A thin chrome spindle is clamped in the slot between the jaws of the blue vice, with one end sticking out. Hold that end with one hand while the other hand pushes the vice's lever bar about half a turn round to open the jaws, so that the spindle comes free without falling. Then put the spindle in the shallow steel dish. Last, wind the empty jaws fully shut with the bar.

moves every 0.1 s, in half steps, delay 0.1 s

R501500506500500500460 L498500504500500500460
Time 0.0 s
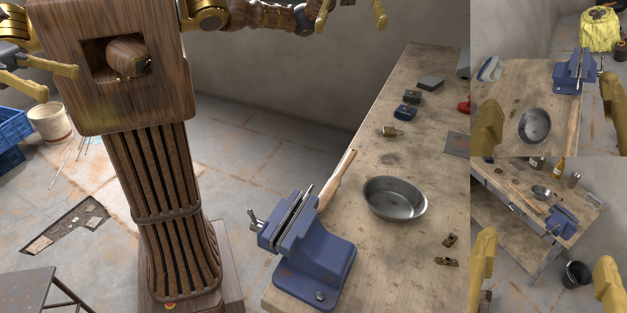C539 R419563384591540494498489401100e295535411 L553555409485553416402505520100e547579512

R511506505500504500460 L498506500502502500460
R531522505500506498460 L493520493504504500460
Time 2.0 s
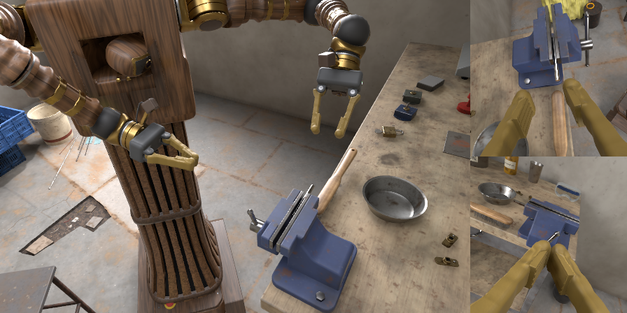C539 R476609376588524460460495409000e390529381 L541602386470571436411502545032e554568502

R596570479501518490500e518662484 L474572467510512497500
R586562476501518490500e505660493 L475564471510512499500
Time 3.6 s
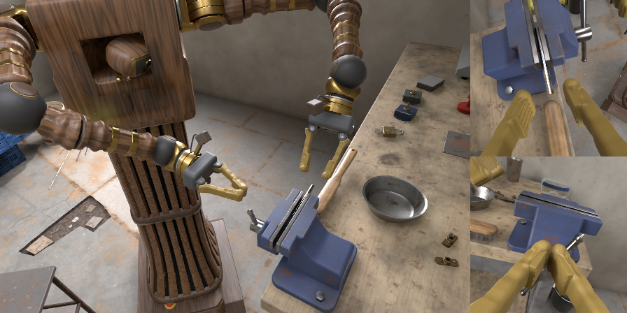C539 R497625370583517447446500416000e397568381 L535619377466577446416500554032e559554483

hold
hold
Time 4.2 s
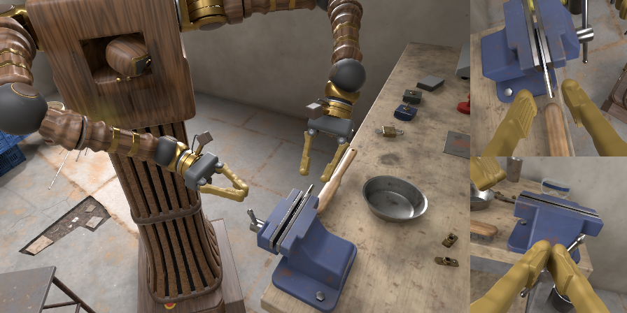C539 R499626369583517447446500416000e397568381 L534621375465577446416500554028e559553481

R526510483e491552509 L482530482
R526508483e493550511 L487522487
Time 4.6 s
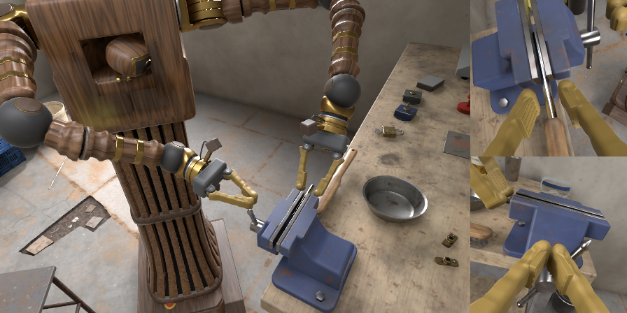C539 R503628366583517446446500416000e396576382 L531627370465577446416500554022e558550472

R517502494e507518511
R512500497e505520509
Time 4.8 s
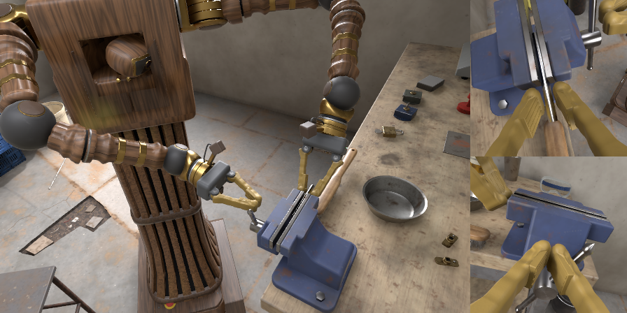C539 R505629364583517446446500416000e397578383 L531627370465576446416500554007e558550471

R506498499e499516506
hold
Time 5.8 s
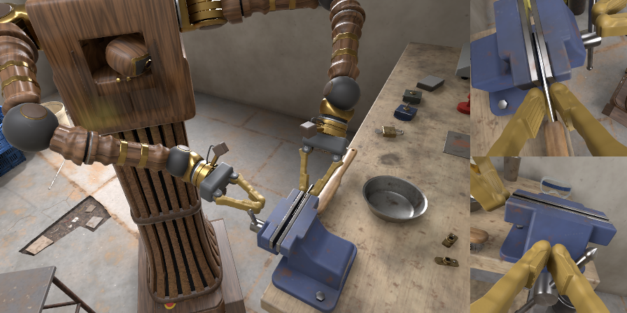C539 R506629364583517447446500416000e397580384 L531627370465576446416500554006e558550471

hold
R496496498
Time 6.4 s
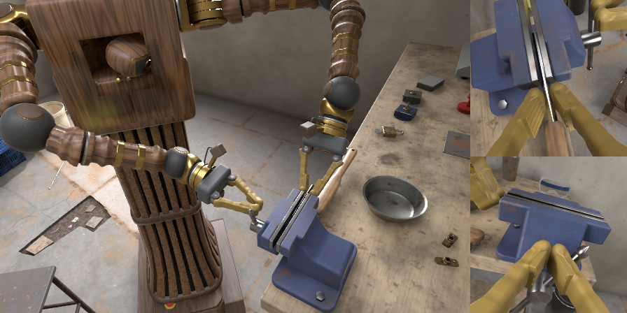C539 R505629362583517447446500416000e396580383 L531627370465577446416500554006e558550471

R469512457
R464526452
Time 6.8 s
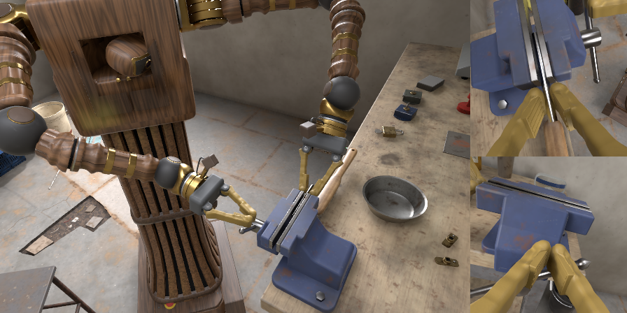C539 R501632355583517447446500416000e392580381 L531627370465577446416500554006e558550471

R474574469
R485584488
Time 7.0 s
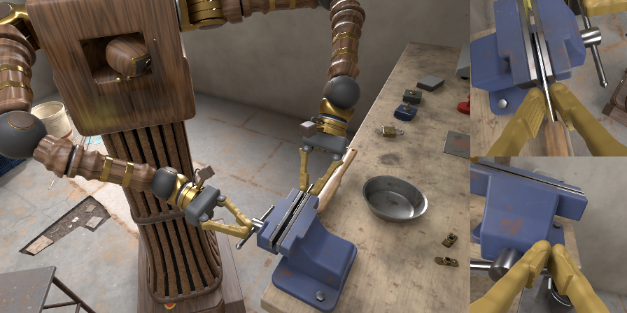C539 R499637352583517447446500416000e390583382 L531627370465576446416500554006e558550471

R497588506
R509582525
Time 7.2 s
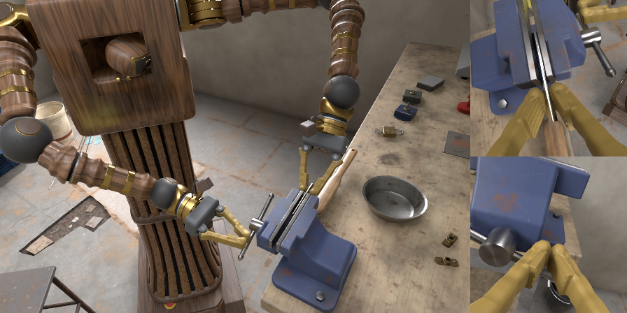C539 R498643351583517447446500416000e390588384 L531627370465576446416500554006e558550471

R521568542
R528546553
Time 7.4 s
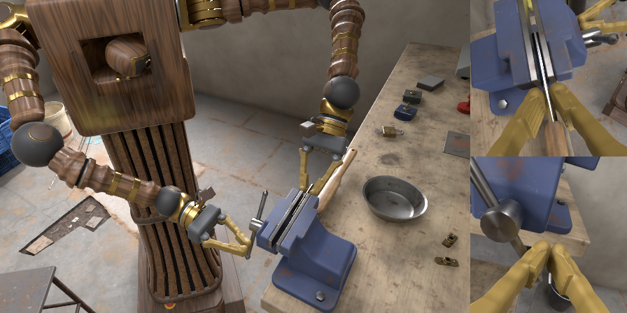C539 R498651352583517446446500416000e392593387 L531627370465577446416500554006e558550471

R528530555
R521514546
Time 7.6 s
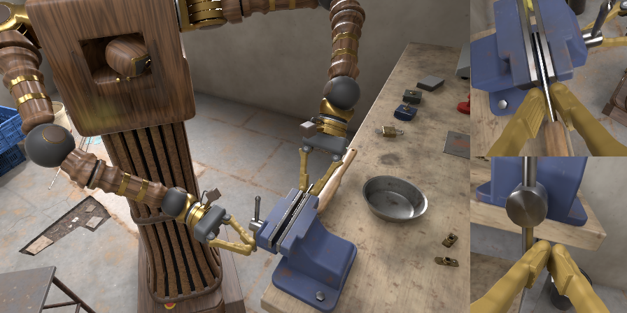C539 R501655357583517446446500416000e395597391 L531627370465577446416500554006e558550471

R516506536
hold
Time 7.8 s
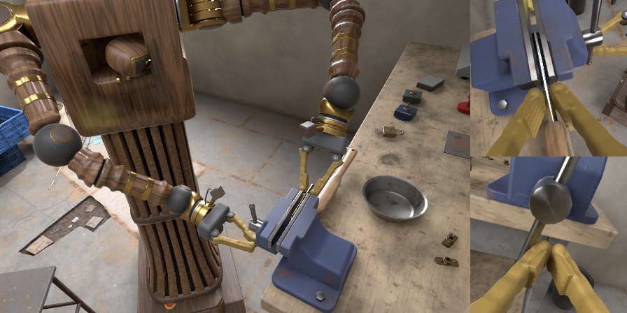C539 R503656360583517446445500416000e397599394 L531627370465577446416500554006e558550471

hold
hold
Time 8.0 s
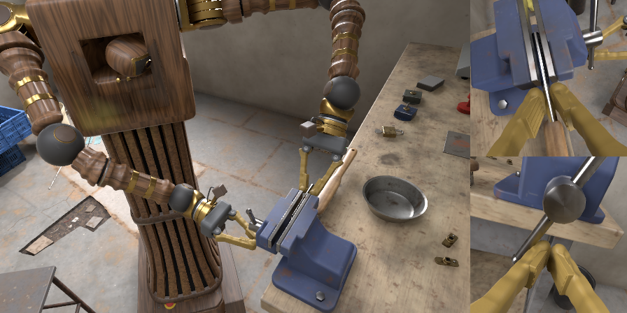C539 R504657361583517446446500416000e398600395 L531627370465576446416500554006e558550471

hold
R494492497 L499486508
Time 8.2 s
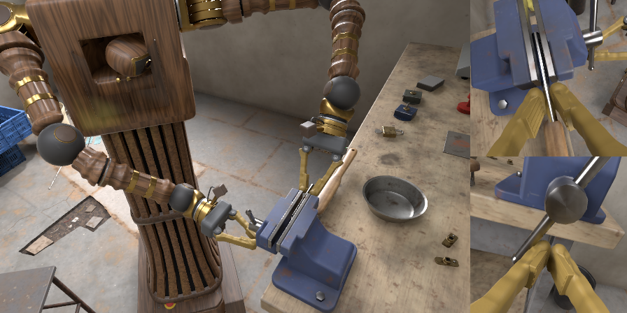C539 R504657361583517446446500416000e398600395 L531627370465577446416500554006e558550471

R486488485 L501476512
R476478468 L504460516
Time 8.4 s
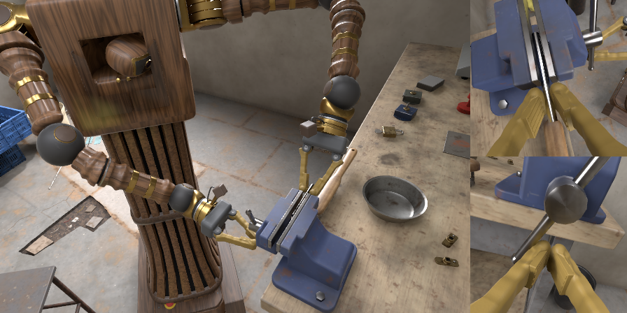C539 R503657361583518447446500416000e398600395 L531626370465576446416500554006e558550471

R469468459 L506448519
R467456459 L509442525
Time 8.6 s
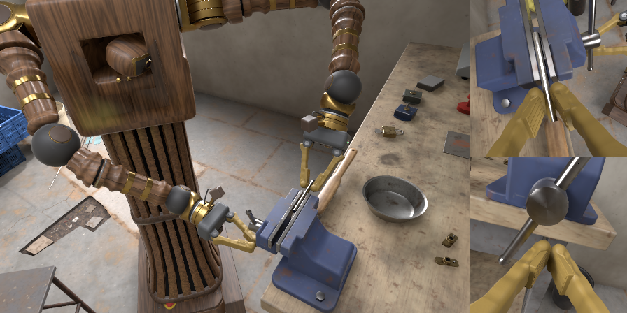C539 R501655357583518446446500416000e397598393 L532623371465577446416500554006e558550473

R472444465 L516442532502498500500
R481436476 L537456540504490500500
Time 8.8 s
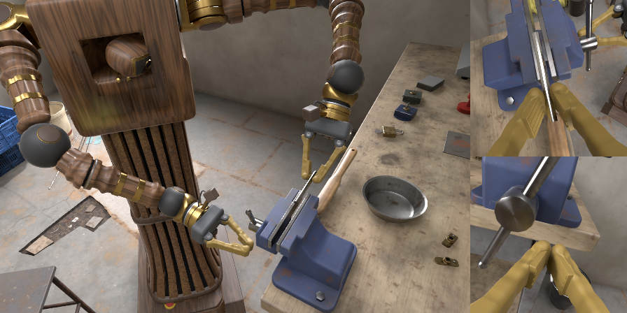C539 R499652353583518446446500416000e394596390 L533618372465577446416500554006e559551477

R489430487 L559472544506478499500
R498428500 L587494545508466499500
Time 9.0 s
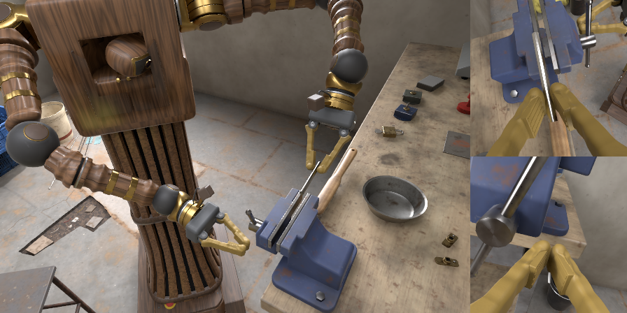C539 R497646351583518447446500416000e391592386 L536615375467577446414500551006e559553482

R505428511 L608510544510460499500
R508440517 L617526541512456497500
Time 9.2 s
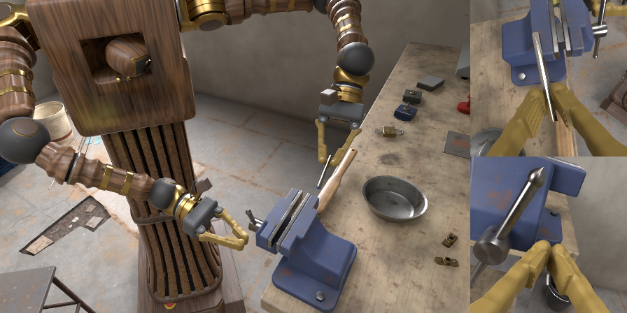C539 R497640351583518446446500416000e389587383 L544615379473579444409499541006e558556487

R510456519 L619534539512456497500
R506474515 L617544535512454497500
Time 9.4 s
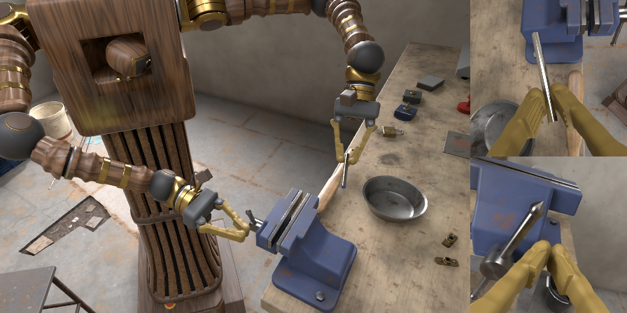C539 R498635352583518446446500416000e389583381 L555617382481581444404498529006e558559491

L612550534512454497500
L604554533512454497500
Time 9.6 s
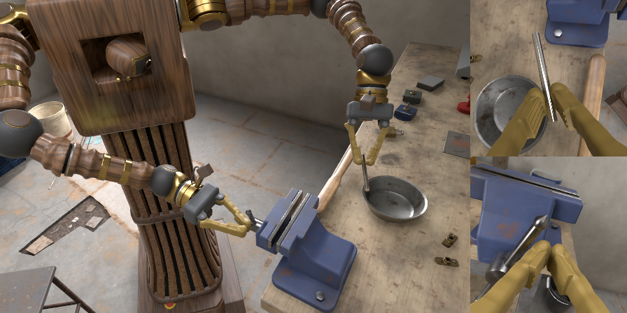C539 R499633353583518446446500416000e390582381 L566622384489583445401498515006e557561492

L590554528510456497500
L565550525510462497500
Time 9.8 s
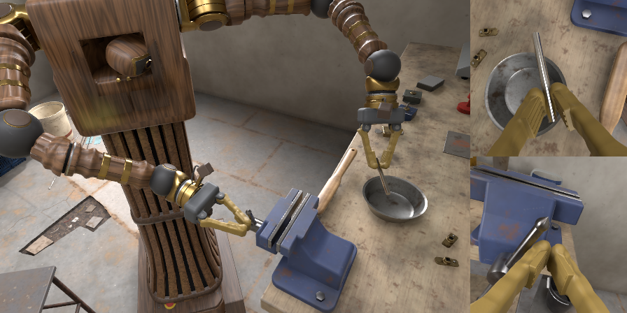C539 R499633353583518446446500416000e390581381 L575627386497585447400498501006e558560491

L545540521508470497500
L522524516
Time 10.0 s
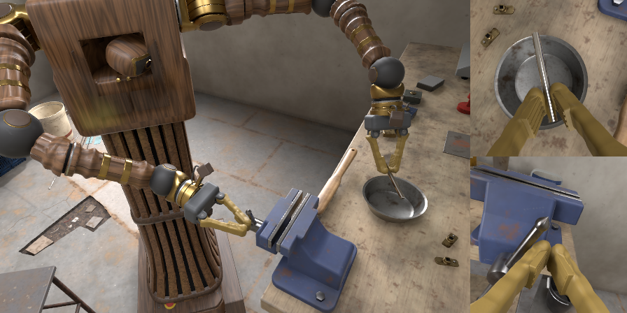C539 R499633353583518447446500416000e390581381 L581632388504586449401499490006e558559489

hold
L499498510500498498500
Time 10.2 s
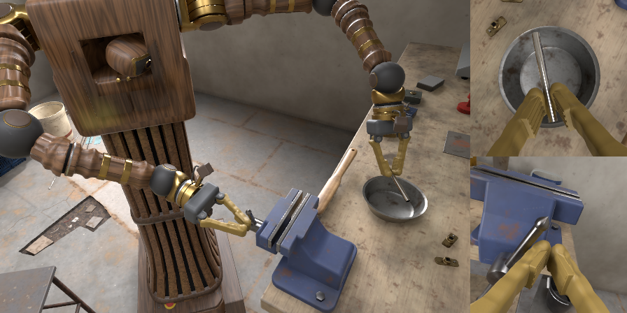C539 R499633353583517447446500416000e390581381 L583634388507587451401499485006e558557487

hold
hold
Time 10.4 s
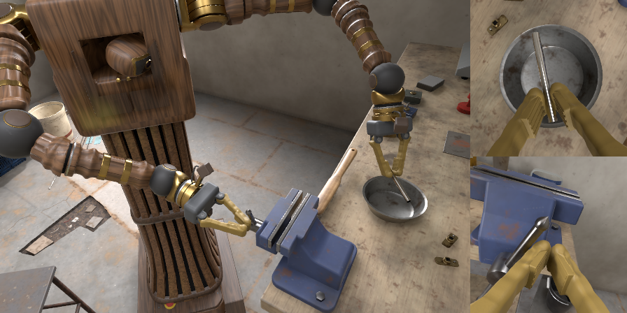C539 R499633353583517447446500416000e389581381 L583634388508587451401500485006e558557487

hold
L495514507
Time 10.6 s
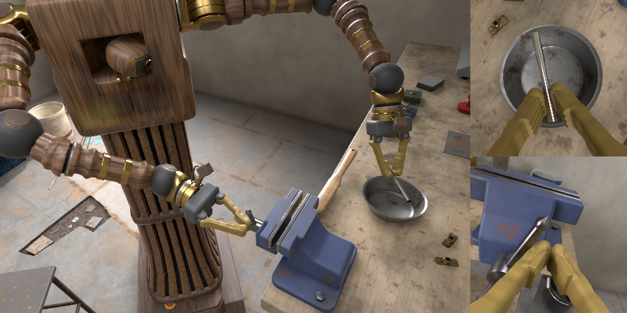C539 R499633353583517447446500416000e389581381 L583634388508587451401500485006e558558487

L494534505
L494552505
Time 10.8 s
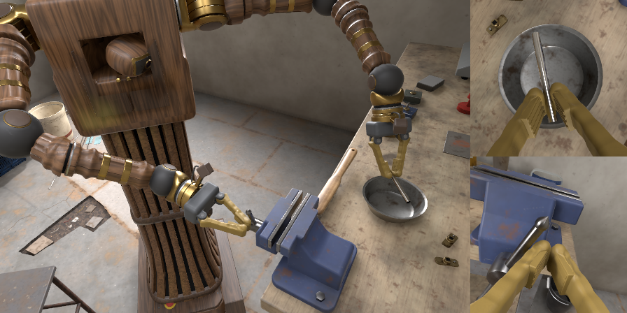C539 R499633353583517447446500416000e389582381 L583636388508587451401500485006e558557487

L496556504
L497550506
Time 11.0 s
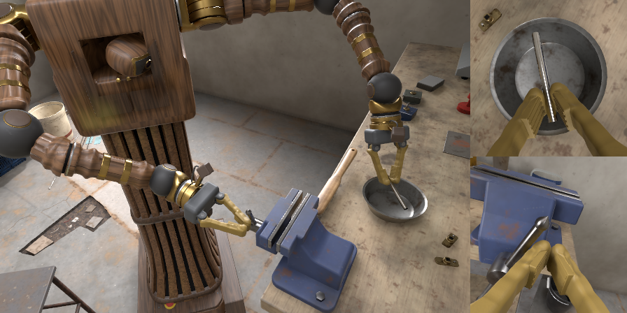C539 R499633353583518447446500416000e389582381 L583641388508587451401500485006e559556483

L497538508
L495522509
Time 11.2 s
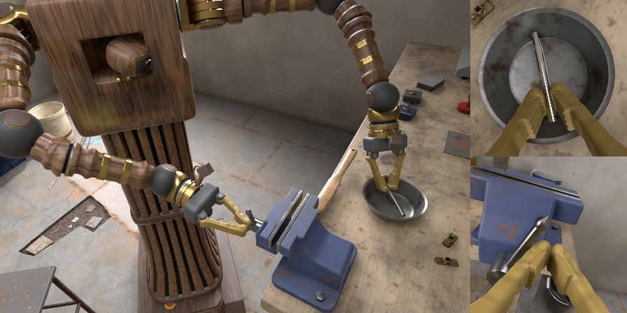C539 R499633353583518447446500416000e389581381 L583646388508587451401500485006e559555479

L495510509500500500514
hold
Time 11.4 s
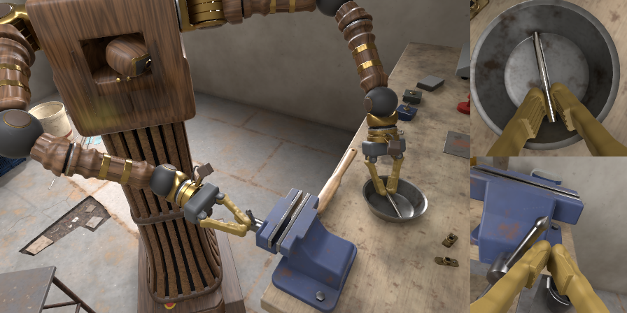C539 R499633353583518447446500416000e389581381 L583649388507587450401500485006e559555477

hold
hold
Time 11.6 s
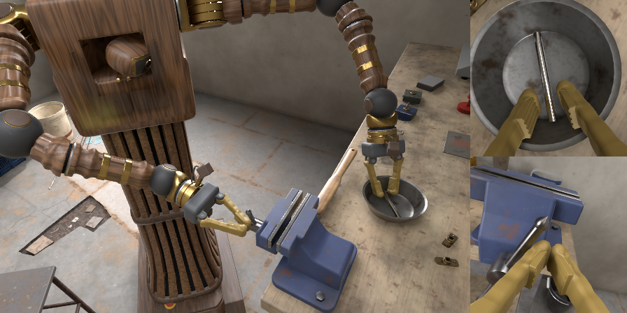C539 R499633353583517447446500416000e389581381 L583649388507587450401500485020e559555476

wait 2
R506488513 L497478508
R513478523 L495460513
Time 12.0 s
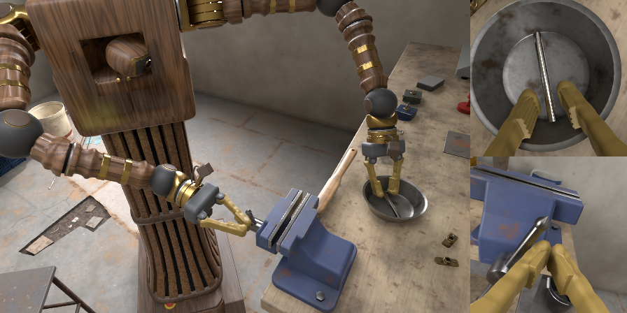C539 R499633353583517446446500416000e389581381 L583649388507587450401500485020e559555476

R525470542 L496438519
R537468560 L493422529
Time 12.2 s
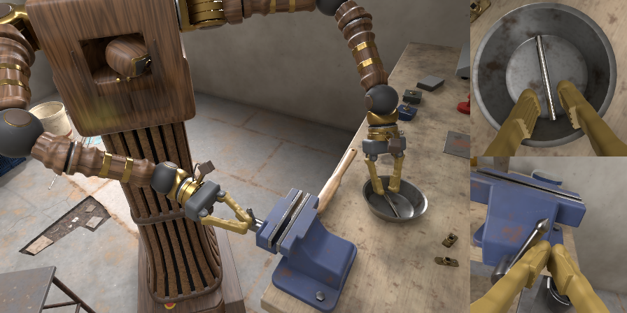C539 R499632354583518446446500416000e390581381 L583646388507587450401500485020e559555478

R551484581e547516529 L492416537
R558506590e547552545 L490416541500500500540
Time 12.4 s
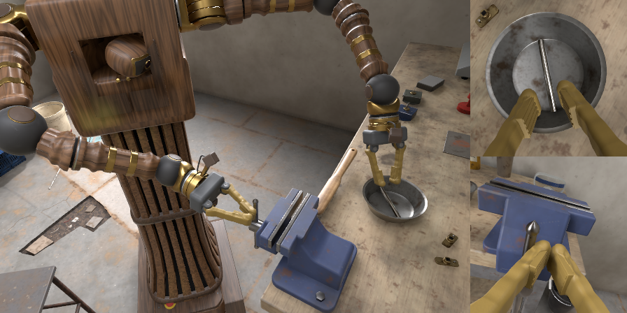C539 R502630359582518446445499416000e392580381 L583639389508587450401500485020e559556484

R560536592e537592562 L491428543500500502540
R551566579e526612576 L492440541500500502540
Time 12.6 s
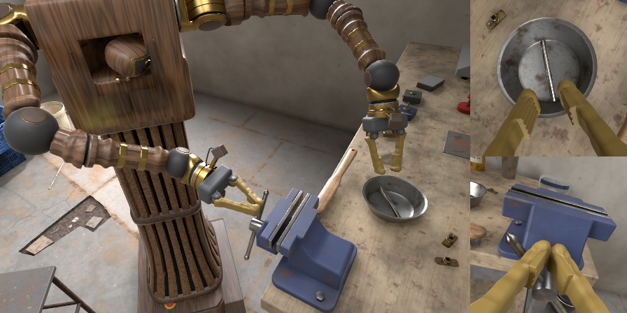C539 R507631365582517446445499416000e396582384 L582632392508586450401500484027e557561492

R530590551e521604576 L492456533500502502540
R508602521 L491468525500502502540
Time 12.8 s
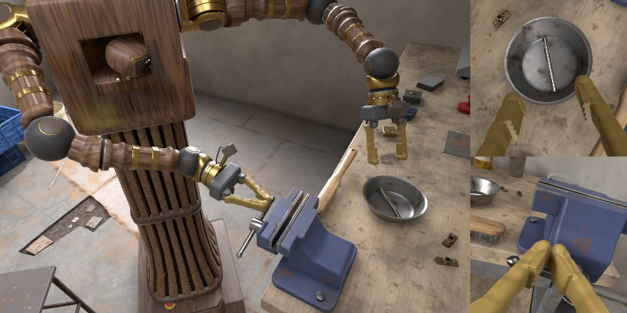C539 R511637371582517446445499416000e398592390 L582627396508586450401500484065e556566498

R487602487 L492482515502502500525
R468590461 L495492509
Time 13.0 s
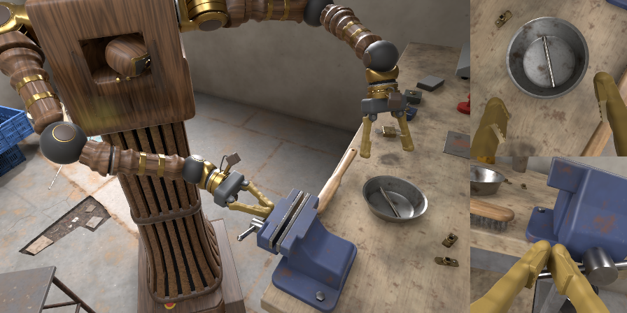C539 R512645372583516446445499416000e400599396 L581625397508586450401500484099e554569501

R451562435
R438532414 L494496503500500502500
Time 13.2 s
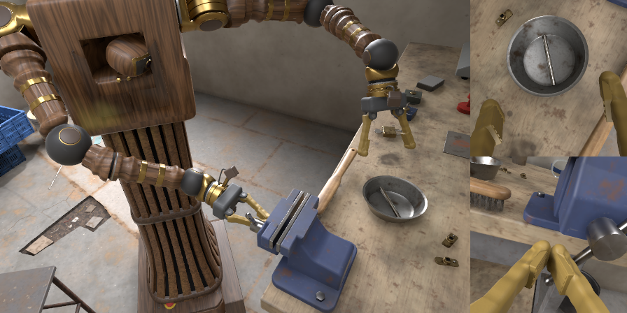C539 R510653369583516447446499416000e400603399 L582624398508587451401501485100e554569501

R438492410
R440460408
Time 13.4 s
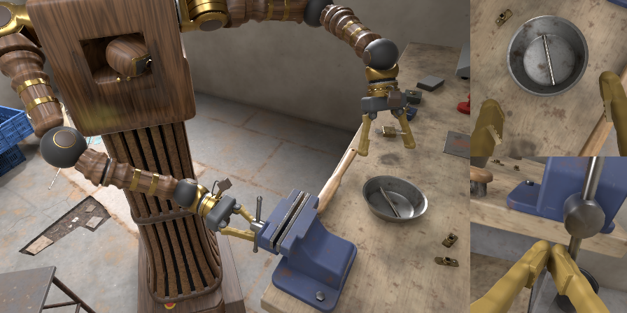C539 R506655363583517448447500415000e397604397 L582624398508587451401500484100e554569501

R453426425
R470402447
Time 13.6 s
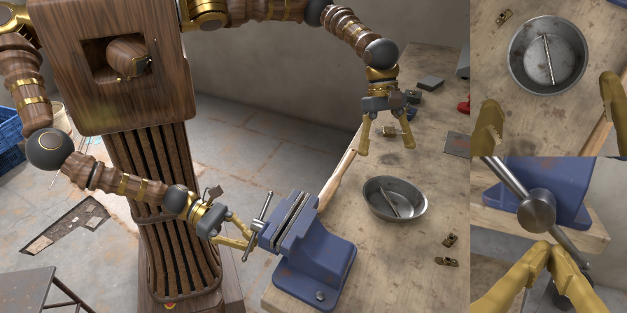C539 R501652355583518447447500415000e392601393 L582624398508587451401500484100e554569501

R492390483
R511388513
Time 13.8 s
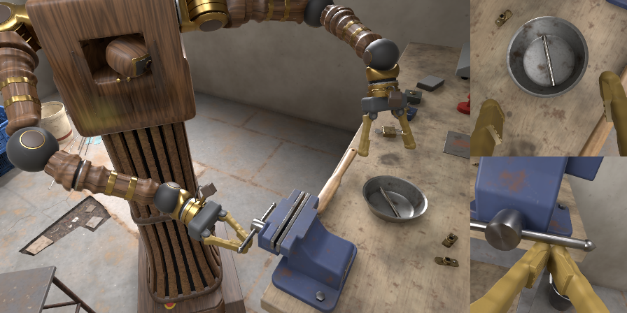C539 R498645351583519447446500416000e388596387 L582624397508587451401500484100e554569501

R533400545
R548422571
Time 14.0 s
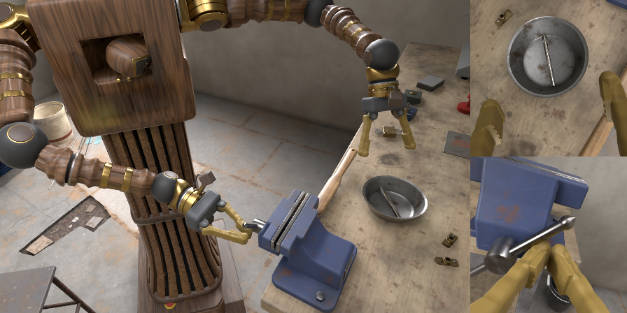C539 R499636352582518447446499416000e387590383 L581624397508587451401500484100e554569501

R558458586
R558490588
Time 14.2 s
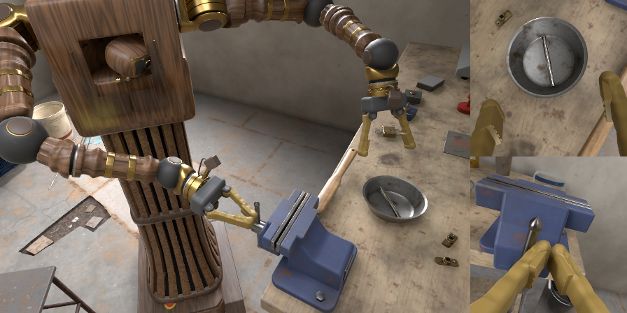C539 R503631358582518446445499416000e389586383 L581624397508587451401500484100e554569501

R553514581
R544530568e542548550
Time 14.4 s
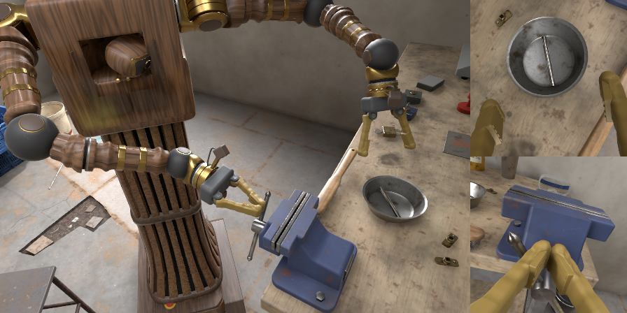C539 R508630364582518446445499416000e394586385 L581624397508587451401500484100e554569501

R529534547e525552546
R520530534e516546538
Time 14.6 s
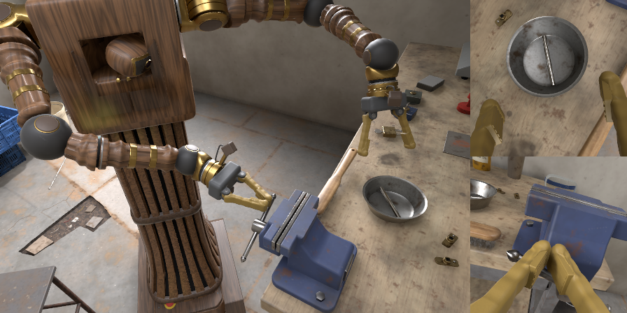C539 R511633369582517446445499416000e398590388 L581624398508587451401500484100e554569501

R510524519e511530527
R506518513
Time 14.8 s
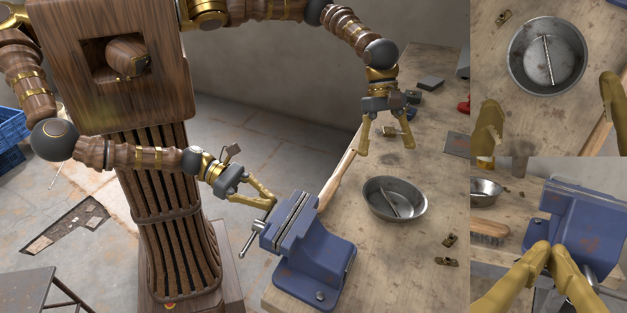C539 R513636371583517446446500416000e399594392 L581624398508587451401500484100e554569501

R503512508
R501508508
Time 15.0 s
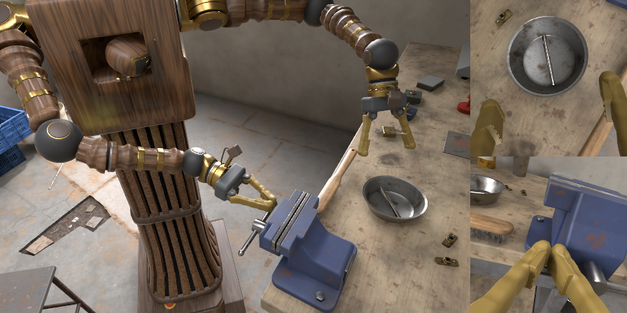C539 R513638372583517446446500416000e400596393 L581624398508587451401500484100e554569501

hold
hold
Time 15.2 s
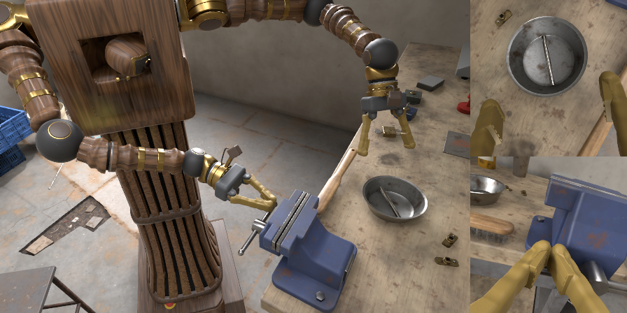C539 R513638372583517446446500416000e400596394 L581624398508587451401500484100e554569501

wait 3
L498500504
hold
hold
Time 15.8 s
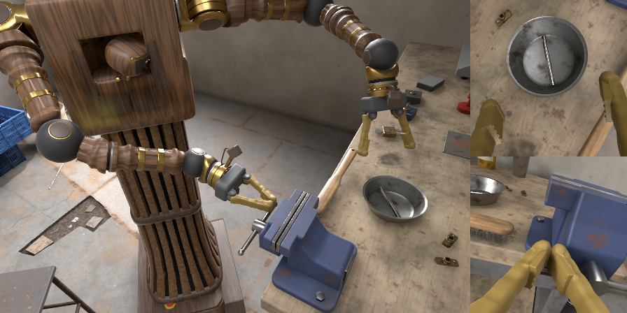C539 R513638372583517446445499416000e400596394 L581624398508587451401500484100e554569501

hold
R491496511505500506500
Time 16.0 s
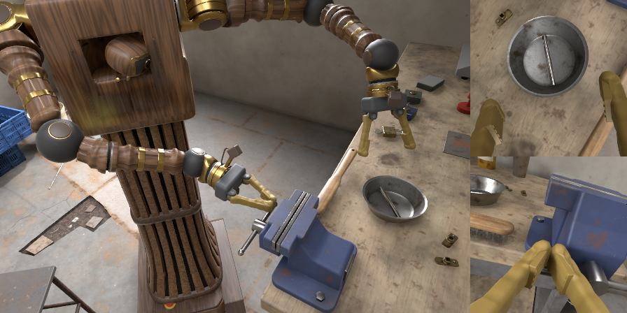C539 R513638372583517446445499416000e400596394 L582624398508587451401500484100e554568501

R480484518507500509500
R459468529509500513500
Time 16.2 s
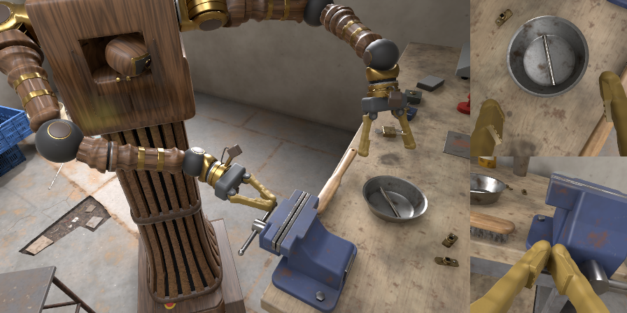C539 R513638373582519446445500416000e400596394 L582625398508587451401500484100e554568501

R446456538510500515540e457470456
R448462540510498515540e441520480
